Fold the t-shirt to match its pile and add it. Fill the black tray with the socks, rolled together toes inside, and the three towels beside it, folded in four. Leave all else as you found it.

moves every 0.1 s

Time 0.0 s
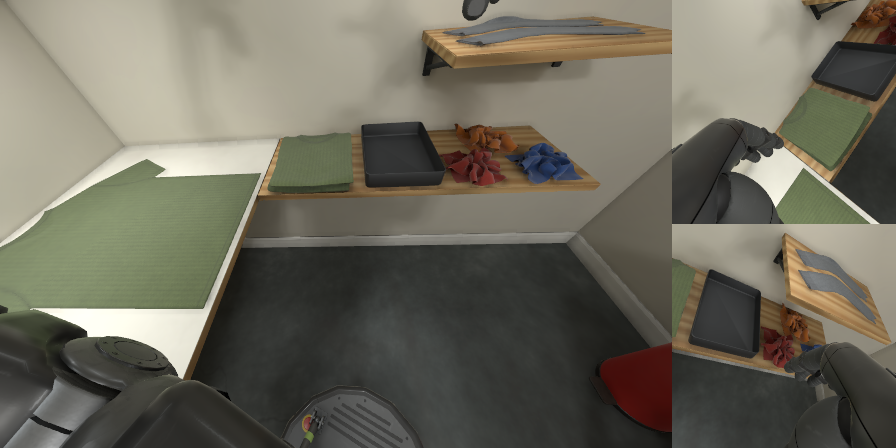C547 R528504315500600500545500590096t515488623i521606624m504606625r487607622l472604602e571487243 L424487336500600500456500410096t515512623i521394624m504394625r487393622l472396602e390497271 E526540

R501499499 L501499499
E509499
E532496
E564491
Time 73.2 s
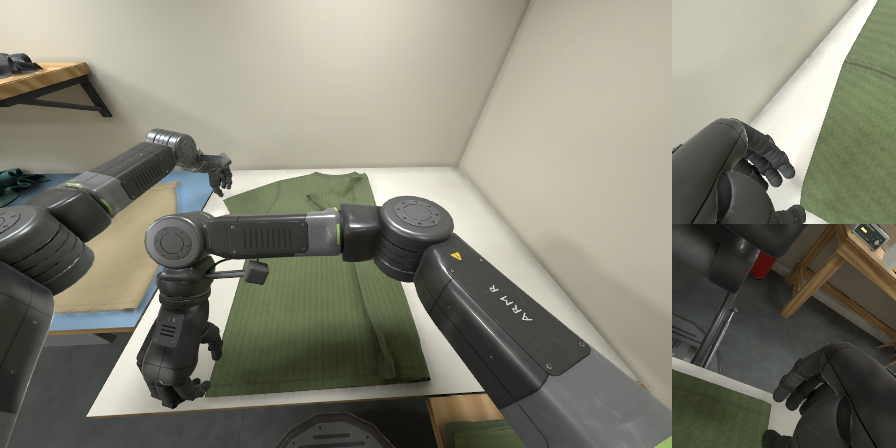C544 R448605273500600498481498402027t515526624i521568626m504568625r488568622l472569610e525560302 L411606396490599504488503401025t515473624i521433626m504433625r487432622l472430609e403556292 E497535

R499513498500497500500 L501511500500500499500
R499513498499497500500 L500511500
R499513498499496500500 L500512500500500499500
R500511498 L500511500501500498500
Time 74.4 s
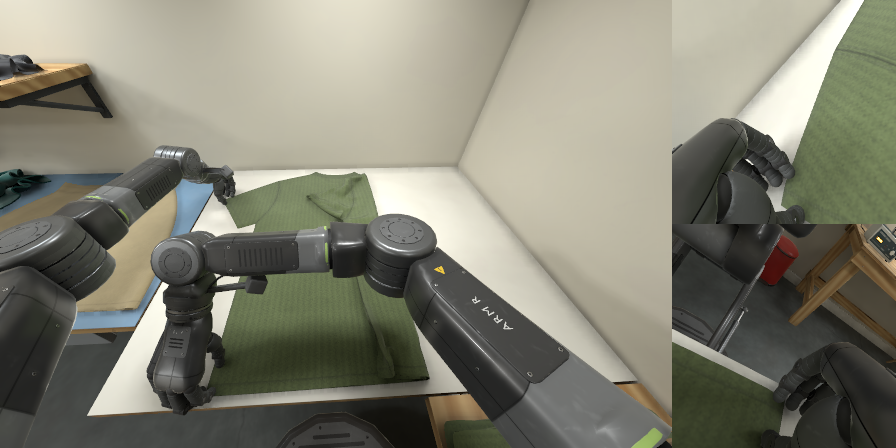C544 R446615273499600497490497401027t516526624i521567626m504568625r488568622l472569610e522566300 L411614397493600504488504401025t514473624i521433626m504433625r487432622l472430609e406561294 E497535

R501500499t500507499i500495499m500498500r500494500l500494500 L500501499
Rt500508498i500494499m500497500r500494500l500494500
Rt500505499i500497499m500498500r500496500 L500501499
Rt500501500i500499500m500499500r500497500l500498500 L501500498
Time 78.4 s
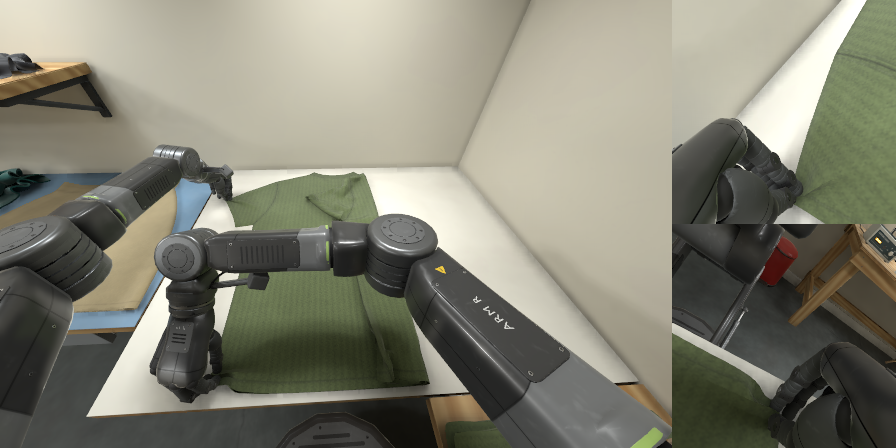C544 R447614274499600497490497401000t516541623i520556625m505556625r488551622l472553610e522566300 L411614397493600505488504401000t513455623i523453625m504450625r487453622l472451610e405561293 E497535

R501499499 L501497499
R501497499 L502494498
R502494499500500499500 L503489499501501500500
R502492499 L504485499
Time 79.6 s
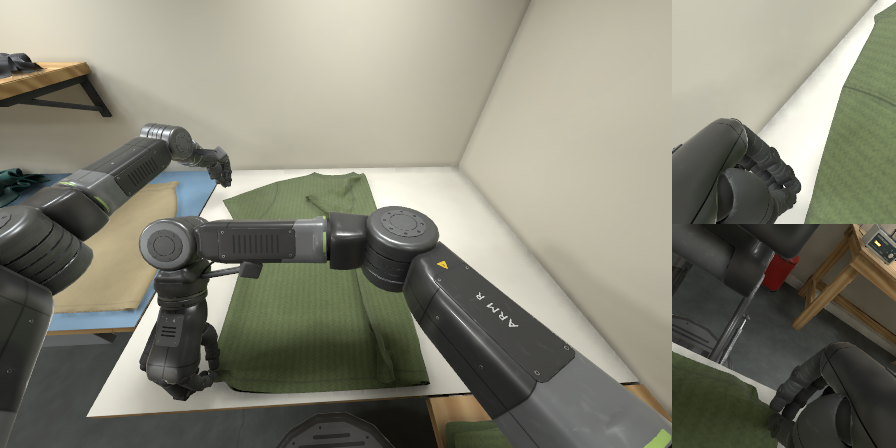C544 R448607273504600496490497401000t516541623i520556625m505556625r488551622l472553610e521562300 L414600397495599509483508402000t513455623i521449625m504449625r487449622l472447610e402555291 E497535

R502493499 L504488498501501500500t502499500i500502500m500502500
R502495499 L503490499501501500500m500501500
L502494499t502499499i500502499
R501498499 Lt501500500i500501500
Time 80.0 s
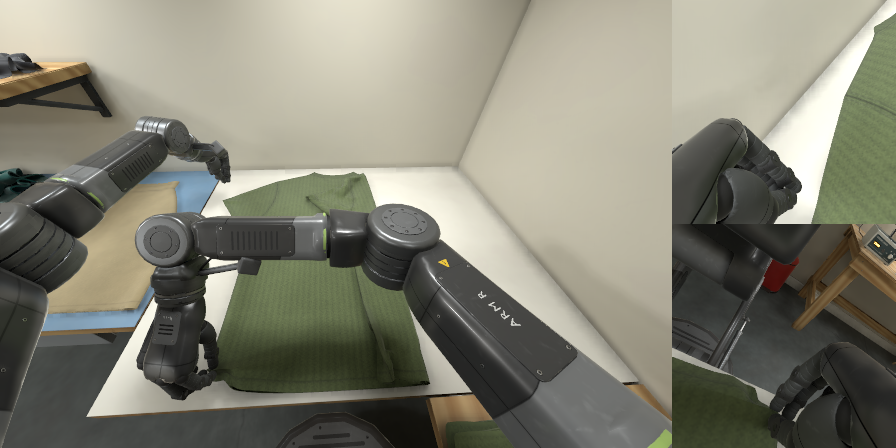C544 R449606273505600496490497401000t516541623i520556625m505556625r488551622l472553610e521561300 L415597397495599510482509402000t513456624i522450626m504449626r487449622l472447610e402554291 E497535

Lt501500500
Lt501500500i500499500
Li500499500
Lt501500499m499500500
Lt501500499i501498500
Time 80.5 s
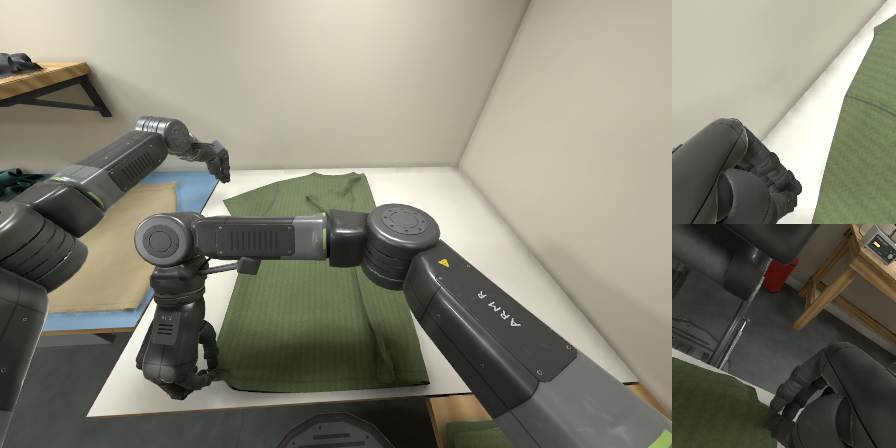C544 R448605273505600496490497401000t516541623i520556625m505556625r488551622l472553610e521561300 L415597397495599510481509402000t512458624i521451625m504450625r487449622l472447610e402554291 E497535

Lt501499499
Lt502497499m501500500
Lt502498499i501496501
L501502498t501504500i501492502m500495500r500494500l499495500
L501506499t501516501i502482503m500489501r500489500l499485500
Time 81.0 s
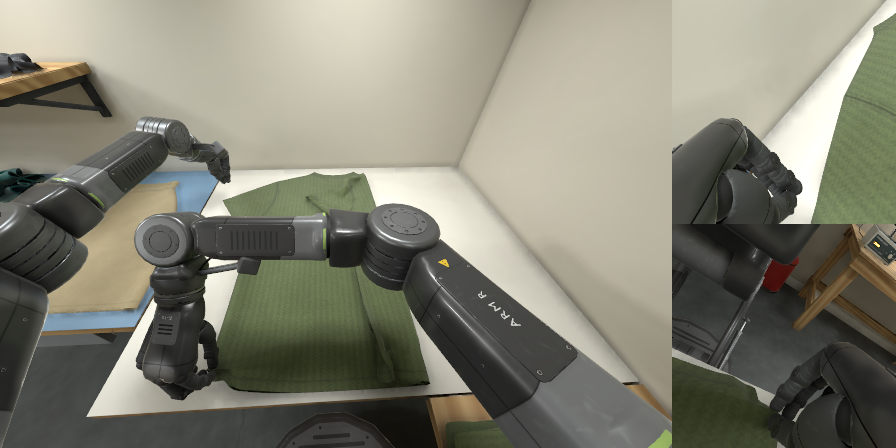C544 R448605273505600496490497401000t516541623i520556625m505556625r488551622l472553610e521561300 L415597397495599510481509402000t512459623i522451625m504448626r487448622l472446610e402554291 E497535

L500510499499499500500t501523501i501475502m499477502r500477501l499480500
L501511499i501478501m501484500r500483500l501484500
L501512499499498500500t501510500i499486499m501489499r500489499l501491499
L501512499i499494498l501496499
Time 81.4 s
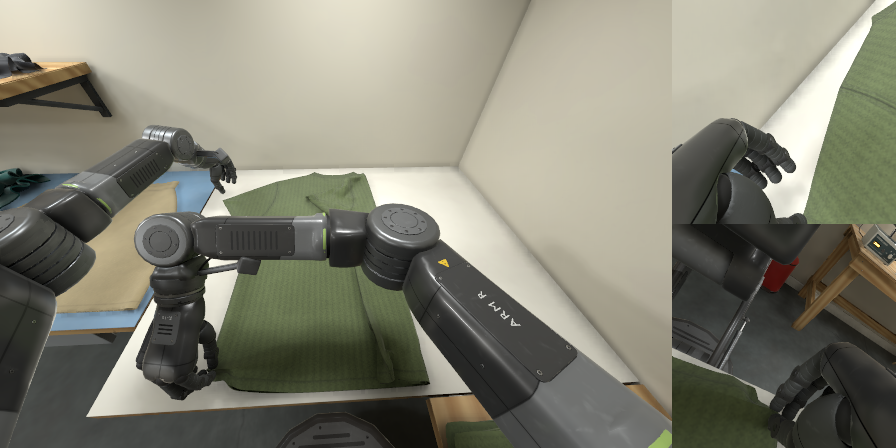C544 R448605273505600496490497401000t516541623i520556625m505556625r488551622l472553610e521561300 L415603397495600508483507402038t514480624i523426627m504428626r487427622l472426609e403557292 E497535

L501513499499498500500
L500513498i499500499r500499500
L500512498499499500500
L500512499499499500500i499501500
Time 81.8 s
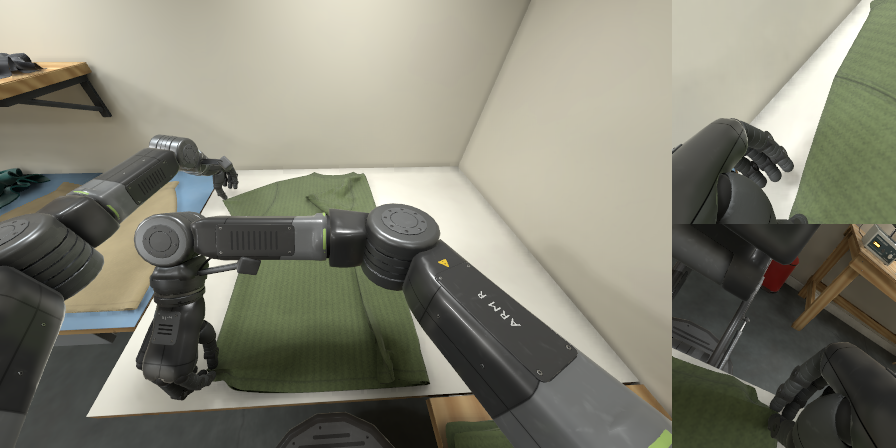C544 R448605273505600496490497401000t516541623i520556625m505556625r488551622l472553610e521561300 L414608397495600507485506401040t514481624i522426626m504427626r487426621l472424609e404559292 E497535

L501512499499499500500t501499501
L501513499499498500500
L501512499i500501499
L501512499499499500500
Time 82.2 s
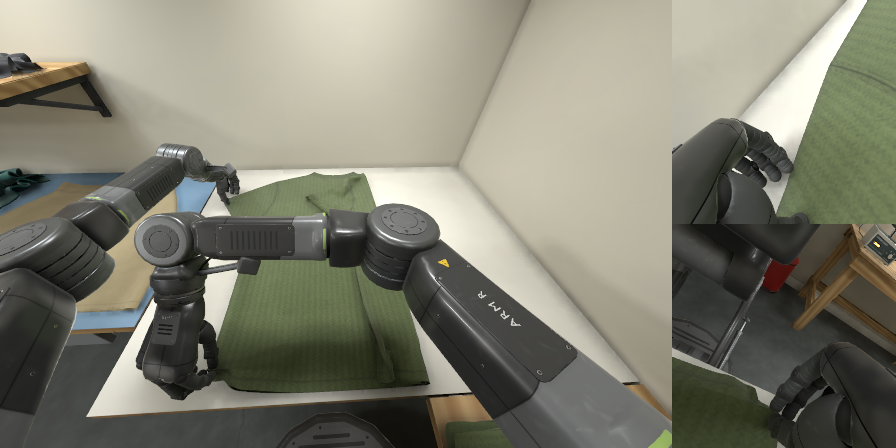C544 R448605273505600496490497401000t516541623i520556625m505556625r488551622l472553610e521561300 L414613397495600505487505401038t515480625i521427626m504427626r487426621l472424609e405562293 E497535

L500511498499499500500
L500511498
hold
L500509498t501500500
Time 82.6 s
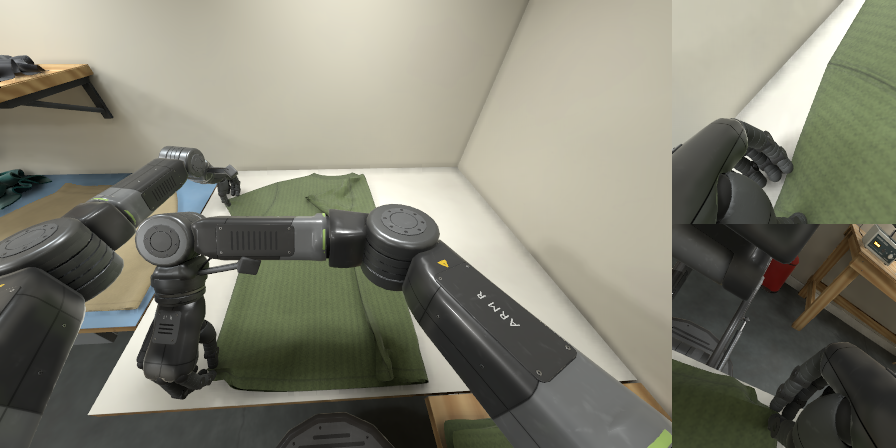C544 R448606274505600497490497401000t516541623i520556625m505556625r488551622l472553610e521561301 L414615398495600505488504401037t514479624i521427625m504427626r487426621l472424609e407563295 E497535

L500507498t502500500
L500505499
L500504499t503501500
L500502499
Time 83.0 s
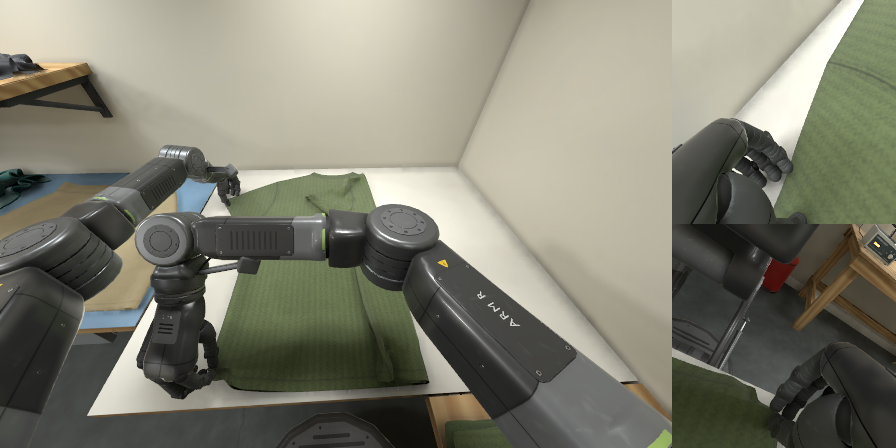C544 R448606274505600496490497401000t516541623i520556625m505556625r488551622l472553610e521561300 L414615397495600504488503401037t514479624i521427625m504427626r487426621l472424609e407562294 E497535

L500502498
L501501498t503501501
hold
L501501498500499500500
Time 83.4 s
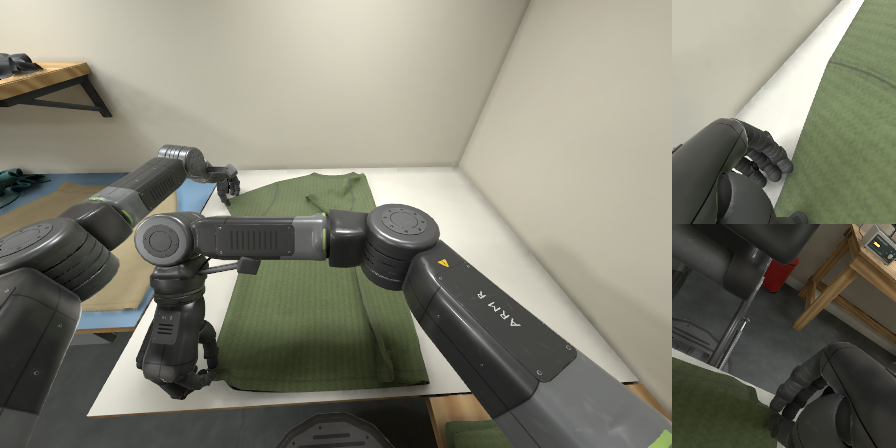C544 R448605274505600496490497401000t516541623i520556625m505556625r488551622l472553610e521561300 L414614397495600504488503401037t515479624i521427625m504427626r487426621l472424609e406562293 E497535

hold
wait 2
Lt501496500i500504500m500506499r500505500l500506500
Lt500496500
Lt500496500
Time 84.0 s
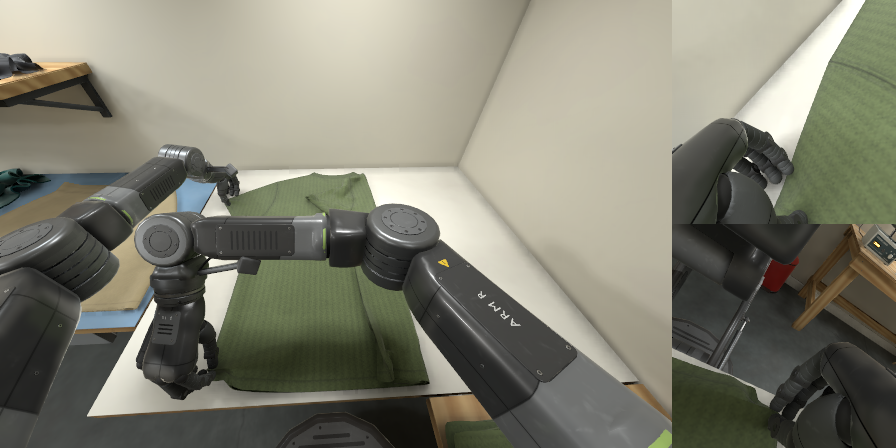C544 R448605274505600496490497401000t516541623i520556625m505556625r488551622l472553610e521561300 L414614397495600504489503401032t515477624i521430625m504431625r487430621l472429609e406562293 E497535

Lt500496500i500504500m500504500r500505500l500505500
R501499500 Lt501496500m500504500l500505500
Lt501495500i500504500m500504500r500505500l500505500
Lt501495500i500504500m500504500r500505500l500505500
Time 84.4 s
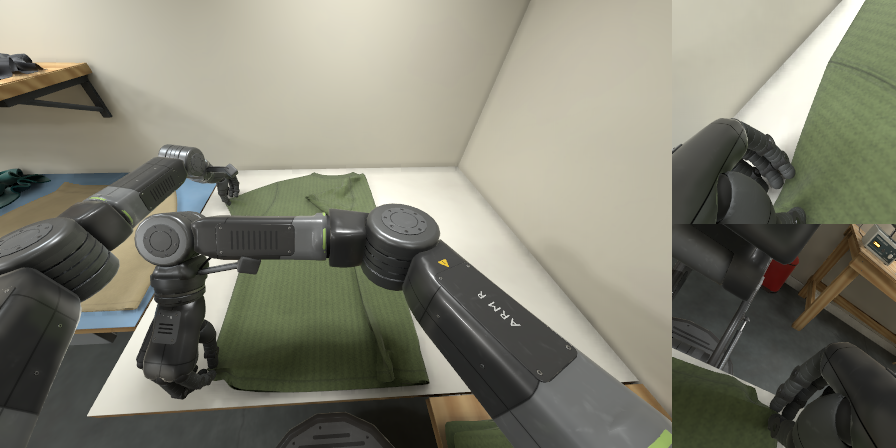C544 R448605274505600496490497401000t516541623i520556625m505556625r488551622l472553610e521561300 L414615397495600504489503401025t514475624i521433625m504435625r487434621l472434609e406562293 E497535

Lt501495500i500504500m500504500r500505500l500505500
Lt501495500i500504500m500504500r500505500l500505500
Lt501495500i500504500m500504500r500505500l500505500
Lt500494500i500504500m500504500r500505500l500505500
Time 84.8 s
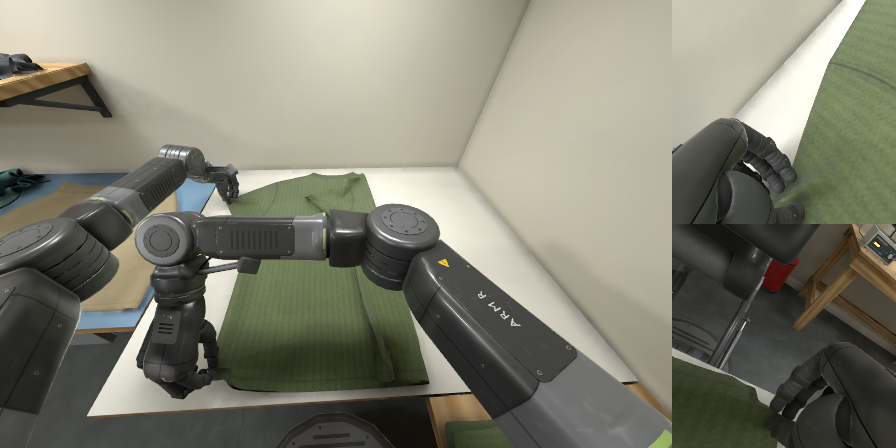C544 R448605274505600496490497401000t516541623i520556625m505556625r488551622l472553610e521561300 L414614397495600504489503401015t515470625i521438625m504441625r487441621l472441609e406562293 E497535

Lt500494500i500504500m500504500r500505500l500505500
R501499499 Lt500494500i500505500m500504500r500505500l500505500
Lt501494499i500505500m500504500r500505500l500505500
Lt501493499i500505500m500504500r500505500l500505500
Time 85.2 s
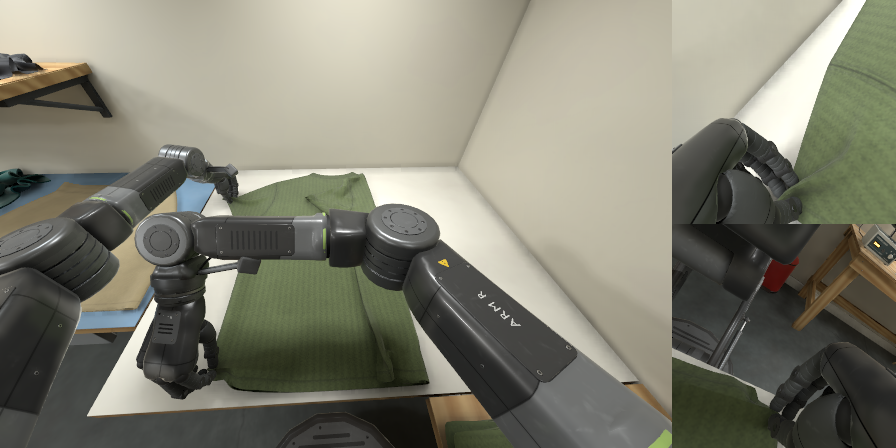C544 R448605274505600496490497401000t516541623i520556625m505556625r488551622l472553610e521561300 L414614397495600504489503401006t514465625i521443625m504445625r487446622l472446609e406562293 E497535

Lt501494500i500505500m500505500r500505500l501504500
Li500506500m500505500r500505500
Lt500499500i500507499m500506500
Li500508498m500506499
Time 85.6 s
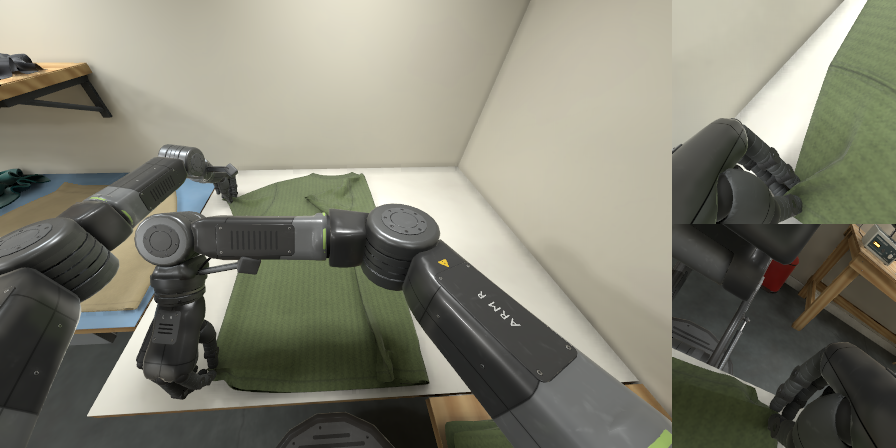C544 R448605274505600496490497401000t516541623i520556625m505556625r488551622l472553610e521561300 L414614397495600504489504401002t514464626i522446627m504447627r487452622l473451609e406562293 E497535

Lt501487497i499507498m500504498
Lt502479494i498509497m500505497
Lt503474491i498511495m500506496
Lt503474491
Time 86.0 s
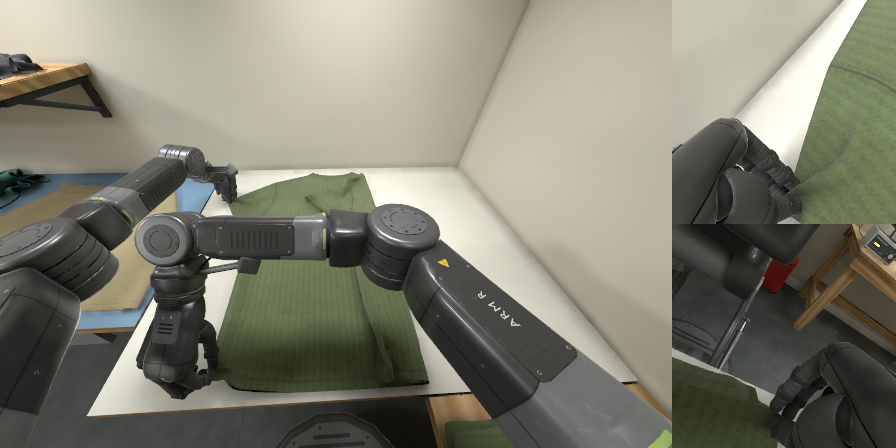C544 R448605274505600496490497401000t516541623i520556625m505556625r488551622l472553610e521561300 L414614397495600504489503401001t514464626i521447626m503448627r487453622l473451609e406562294 E497535

L500502499i499513495m501508496
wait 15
L501501499
hold
hold
L501498498501501500500
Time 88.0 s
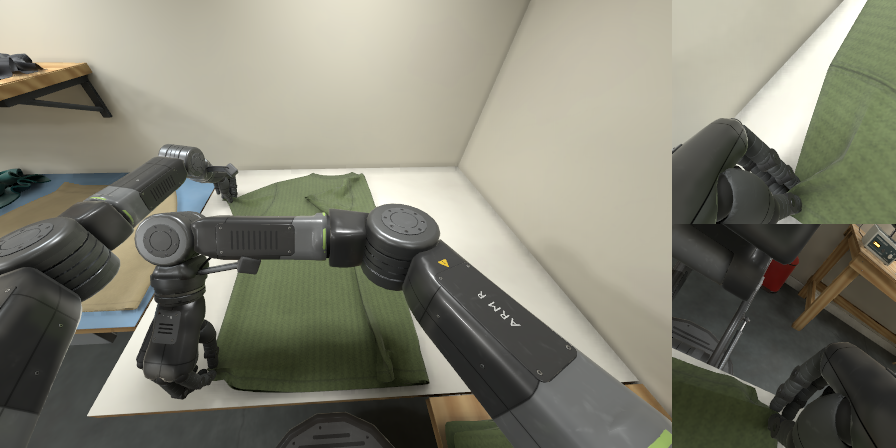C544 R448605274505600496490497401000t516541623i520556625m505556625r488551622l472553610e521561300 L414614397495600504489503401001t514463626i521446627m504448627r487453622l473451609e407562294 E497535

L502494498
L502489499501502501500
L503483499502502501500
L504481498502503501500
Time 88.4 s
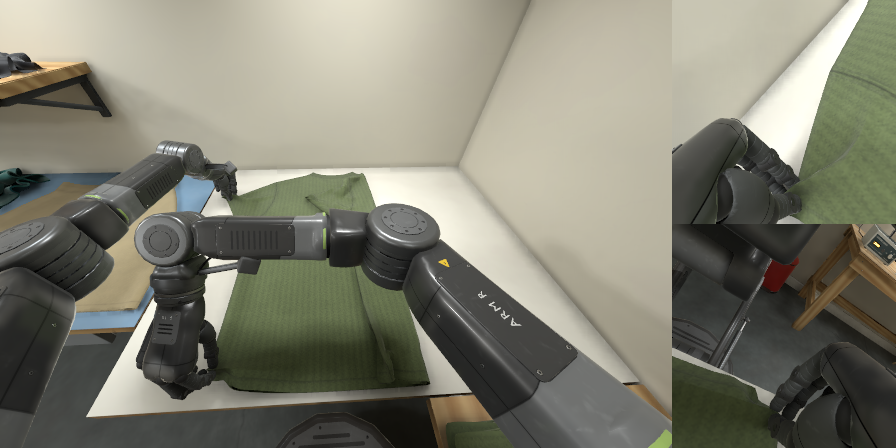C544 R448605273505600496490497401000t516541623i520556625m505556625r488551622l472553610e521561300 L415611397495600505486505401001t514463626i521446627m504447627r487453622l473451609e405561292 E497535

L504482498502503500500
L504482498502502500500
L503483499502502500500
L503485499
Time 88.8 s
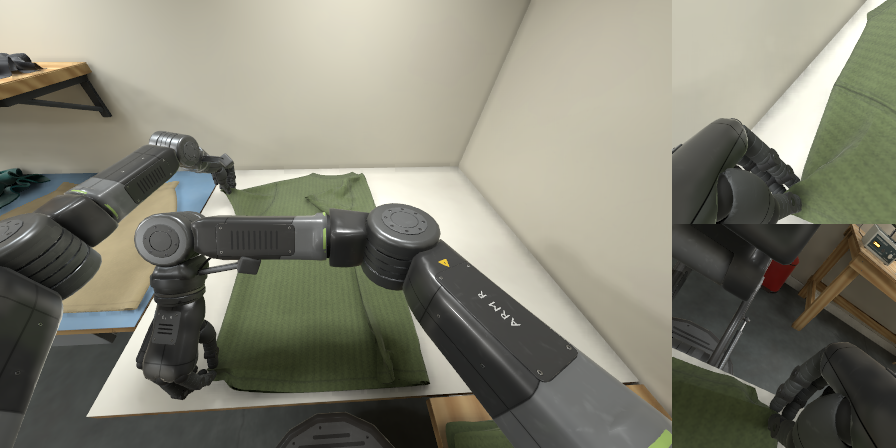C544 R448605274505600496490497401000t516541623i520556625m505556625r488551622l472553610e521561300 L416605397495600508484507402001t514462626i521446627m503447627r487454622l473451609e403559292 E497535

L503487499501502500500
L503489498
L502491498501501500500
hold
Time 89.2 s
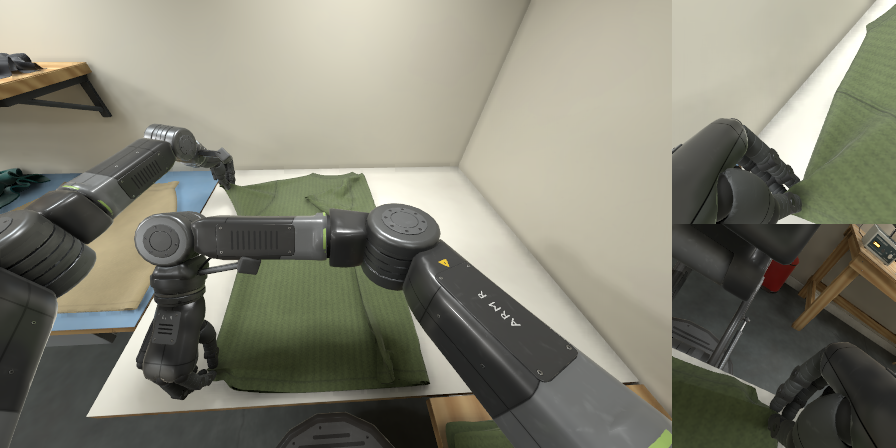C544 R448605274505600496490497401000t516541623i520556625m505556625r488551622l472553610e521561300 L417601397495599510481509402001t514462626i521446627m503447627r487454622l473451609e402557291 E497535

hold
hold
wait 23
R503497499500500501500 L505493499501501501500
R506494499500500502500 L510487499501501502500
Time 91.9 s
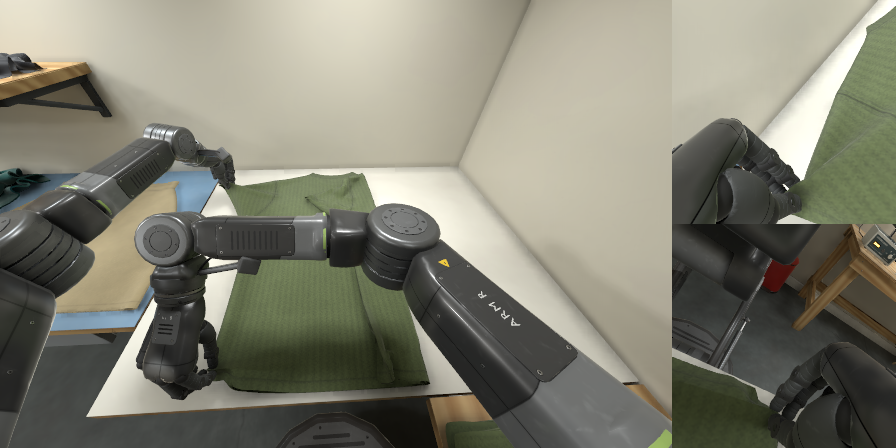C544 R449605273504600496490497401000t516541623i520556625m505556625r488551622l472553610e522561300 L417600397495599510481509402001t514462626i521446627m503447627r487454622l473451609e402557291 E497535

R509490499500501503500 L515479499502501503500
R511489499501501504500e515493507 L519476500502502503500
R511488500501501505500e516490507 L520474500503502503500
R512489500501501505500e517489507 L521476500503502504500
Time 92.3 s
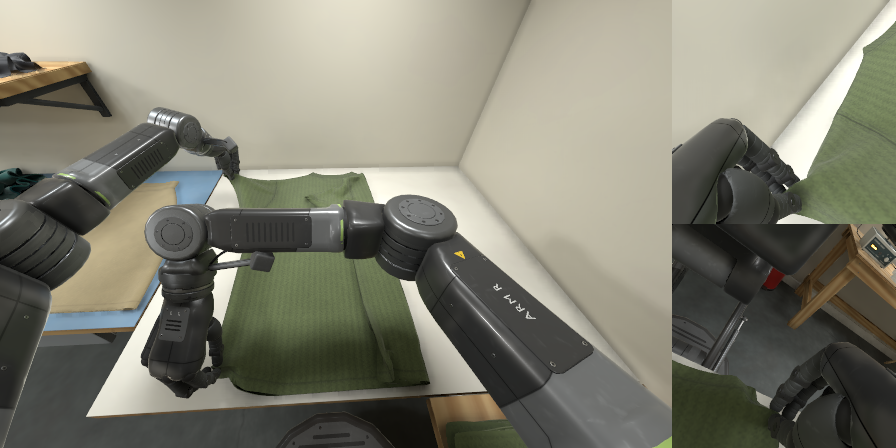C544 R452601273499600497489497401000t516541623i520556625m505556625r488551622l472553610e527558303 L423592397491599513478511403001t514462626i521446627m503447627r487454622l473451609e403553292 E497535

R512490500501501505500e519490507 L522478499503502504500
R512491499501500505500e518491506 L523480499502502503500e507489504
R512492499501500505500e517494505 L523481500502502503500e509489503
R513492499501500505500 L524482500503502503500e510490505
